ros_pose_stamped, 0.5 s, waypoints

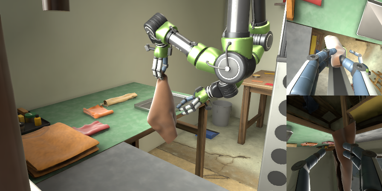R 318 -27 109, 68 53 -50, -62 79 0, 44, tips 0 -31 146, 12 30 147, -12 30 147. L 388 70 283, 13 -6 -99, -9 -99 5, 0, tips 0 7 144, 12 -2 146, -12 -3 146. Base. Camera -74 1053 534, 46 -83 -30, -87 -48 -1
right_pose: {position: {x: 0.3178, y: -0.0265, z: 0.1088}, orientation: {x: -0.285, y: 0.819, z: 0.163, w: 0.471}}
right_gripper: {position: 0.0438}
right_thumb: {thumb_x: 0.0000, thumb_y: -0.0309, thumb_z: 0.1457}
right_index: {index_x: 0.0115, index_y: 0.0301, index_z: 0.1472}
right_middle: {middle_x: -0.0115, middle_y: 0.0299, middle_z: 0.1472}
left_pose: {position: {x: 0.3884, y: 0.0699, z: 0.2826}, orientation: {x: 0.996, y: -0.046, z: 0.065, w: 0.028}}
left_gripper: {position: 0.0000}
left_thumb: {thumb_x: 0.0000, thumb_y: 0.0073, thumb_z: 0.1445}
left_index: {index_x: 0.0115, index_y: -0.0025, index_z: 0.1461}
left_middle: {middle_x: -0.0115, middle_y: -0.0033, middle_z: 0.1461}
base: {forward: 0.0000, left: 0.0000, turn_left: 0.000}

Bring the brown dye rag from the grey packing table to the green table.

right_pose: {position: {x: 0.3569, y: -0.0331, z: 0.1194}, orientation: {x: -0.451, y: 0.738, z: 0.260, w: 0.429}}
right_gripper: {position: 0.0441}
right_thumb: {thumb_x: 0.0000, thumb_y: -0.0311, thumb_z: 0.1457}
right_index: {index_x: 0.0115, index_y: 0.0303, index_z: 0.1472}
right_middle: {middle_x: -0.0115, middle_y: 0.0301, middle_z: 0.1471}
left_pose: {position: {x: 0.3880, y: 0.0702, z: 0.2828}, orientation: {x: 0.996, y: -0.045, z: 0.065, w: 0.028}}
left_thumb: {thumb_x: 0.0000, thumb_y: -0.0096, thumb_z: 0.1349}
left_index: {index_x: 0.0115, index_y: 0.0104, index_z: 0.1387}
left_middle: {middle_x: -0.0115, middle_y: 0.0105, middle_z: 0.1393}
base: {forward: 0.0001, left: 0.0000, turn_left: 0.000}
